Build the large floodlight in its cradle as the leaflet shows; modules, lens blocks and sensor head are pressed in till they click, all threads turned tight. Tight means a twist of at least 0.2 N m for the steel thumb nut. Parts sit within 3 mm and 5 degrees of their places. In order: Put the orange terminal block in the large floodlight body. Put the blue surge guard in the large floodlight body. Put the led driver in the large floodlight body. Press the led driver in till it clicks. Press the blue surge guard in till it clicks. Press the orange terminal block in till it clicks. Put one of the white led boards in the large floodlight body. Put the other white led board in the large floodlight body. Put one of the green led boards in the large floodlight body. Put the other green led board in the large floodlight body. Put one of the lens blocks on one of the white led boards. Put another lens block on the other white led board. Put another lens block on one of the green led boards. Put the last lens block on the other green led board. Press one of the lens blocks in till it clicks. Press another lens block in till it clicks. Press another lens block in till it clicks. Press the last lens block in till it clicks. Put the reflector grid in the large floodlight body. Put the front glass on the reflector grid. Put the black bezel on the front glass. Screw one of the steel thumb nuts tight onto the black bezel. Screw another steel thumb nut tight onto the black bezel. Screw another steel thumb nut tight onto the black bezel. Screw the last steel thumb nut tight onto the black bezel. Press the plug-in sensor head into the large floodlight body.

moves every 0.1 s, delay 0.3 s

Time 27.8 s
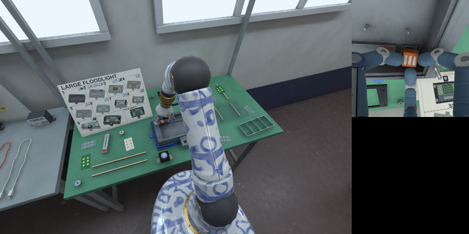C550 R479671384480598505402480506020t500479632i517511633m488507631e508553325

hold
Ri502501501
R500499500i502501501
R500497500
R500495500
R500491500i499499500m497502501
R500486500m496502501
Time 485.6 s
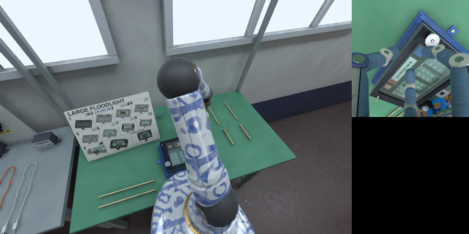C550 R529671372501600500539500408040t500472646i524514647m476514646e501551320

R485490519500469501500
R482496524500459500500
R481501524500453500500
R481503523501451501500
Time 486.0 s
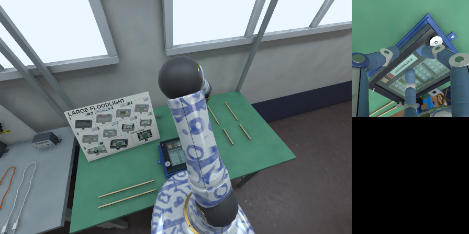C550 R527666375500600501558501419040t500472646i524514647m476514646e502549318

R483504522501450502500
R484505520501450501500
R484506520502449501500
R485505519502450501500
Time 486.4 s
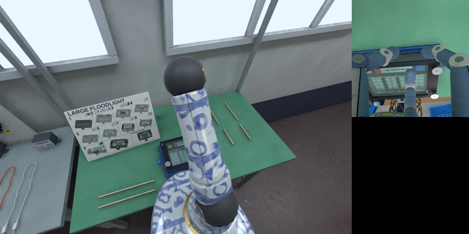C550 R518666385498600500597502476040t500472646i524514647m476514646e505552322

R486505518502450501500
R486506518503450502500
R486506518503450502500
R486505517503450501500
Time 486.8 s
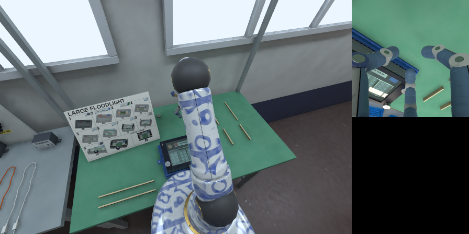C550 R511668394496600500586503550040t500472646i524514647m476514646e509556328

R485506516504450501500
R485506516504450501500
R485506516504450501500
R483507515504449501500
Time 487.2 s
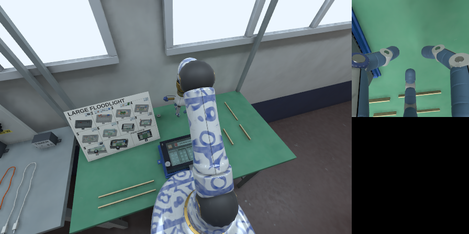C550 R505671402493600500528502596040t500472646i524514647m476514646e513561334

R482508514504450501500
R481509514505450502500
R479509513505450502500
R477510512506450501500
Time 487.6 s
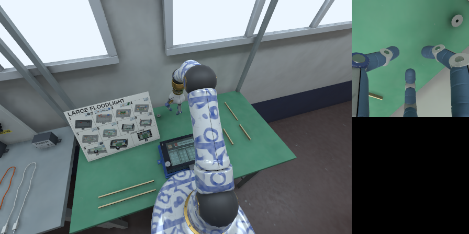C550 R497674408491600500453496588040t500472646i524514647m476514646e517567340

R476512511506451501500
R475513509506453501500
R474513507506457501500
R473512504505463501500
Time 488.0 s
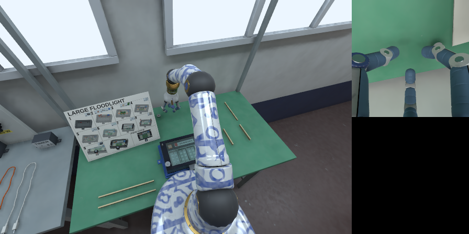C550 R488678414489599500406489532040t500472646i524514647m476514646e519576346

R475512503504472501500
R480510502503484501500
R484508501
R491504500
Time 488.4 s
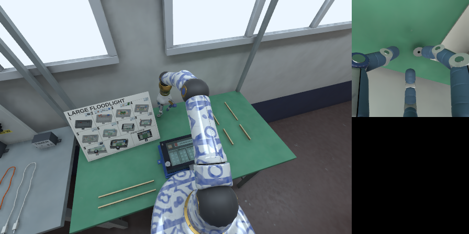C550 R477683417487599500405487471040t500472646i524514647m476514646e516586350

hold
R500499500500500500500
hold
hold
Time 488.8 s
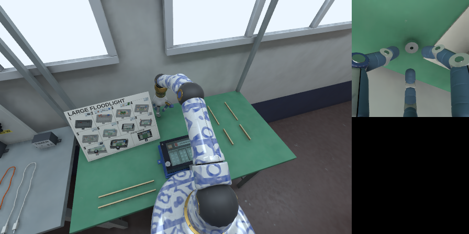C550 R471686417486599500408487463040t500472646i524514647m476514646e513591351

R498507499
R497513498
R496518499
R496520499
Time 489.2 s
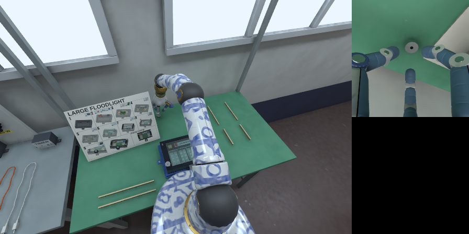C550 R471686417486599500408487463040t500472646i524514647m476514646e513591351

R498518499
R500512500
R500506500
hold
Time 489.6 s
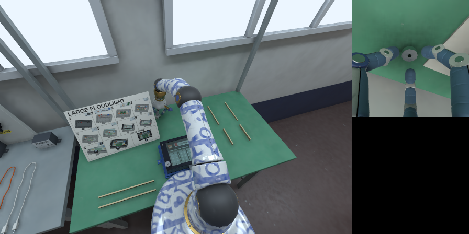C550 R469695417486599500408487463040t500472646i524514647m476514646e511596351

hold
Rt500502500i498499500m502499500
Rt500504500i496498500m503498500
Rm503498500
Rt500504500i496497500m503498500
Rt500504500i496497500m503498500
